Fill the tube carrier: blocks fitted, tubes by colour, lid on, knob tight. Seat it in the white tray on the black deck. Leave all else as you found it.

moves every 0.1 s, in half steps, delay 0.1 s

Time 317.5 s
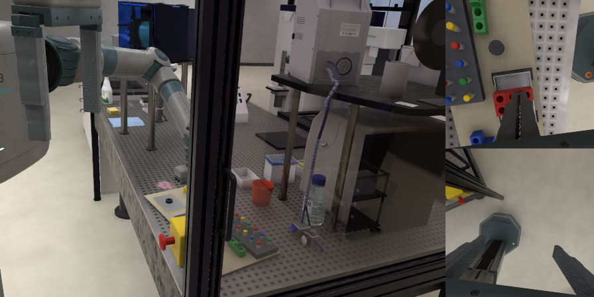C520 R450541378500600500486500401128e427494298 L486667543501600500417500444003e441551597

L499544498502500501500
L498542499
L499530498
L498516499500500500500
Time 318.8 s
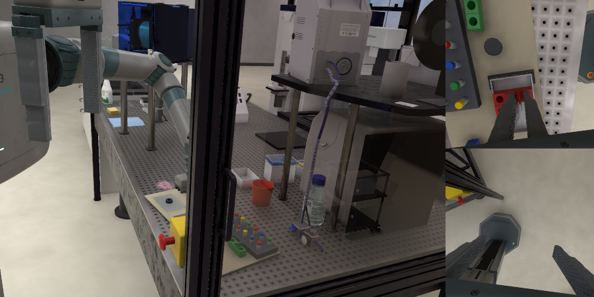C520 R450541377500600500486500401128e427494298 L486673542500600500418500443016e443554595

L489422543500516500500
L485464577500528500500
L484496608500536500506
L481514632500544500500
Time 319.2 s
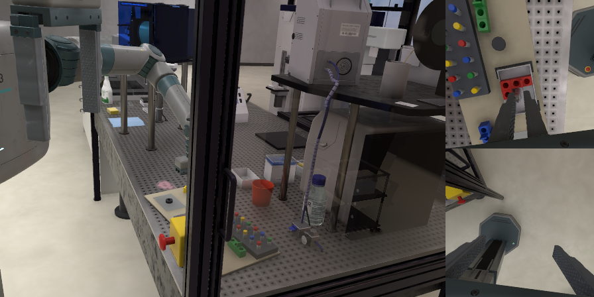C520 R450541377500600500486500401128e427493298 L486659548501600500414500449016e434548600

L479522646500548500500
L477524654502552501500
L476526656502552501500
L476526656502554499500
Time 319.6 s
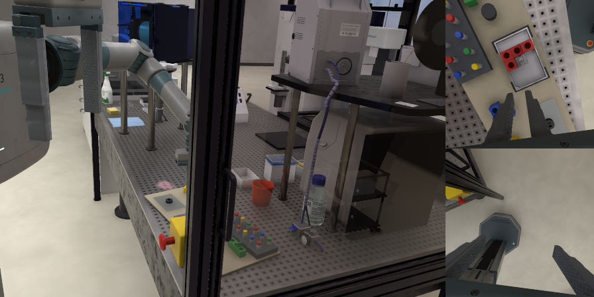C520 R450541378500600500486500401128e427494298 L483662569500600499404500472022e423546604

L479526654501554498500
L478524652502552499500
L480524644502550499500
L482520622502542499500
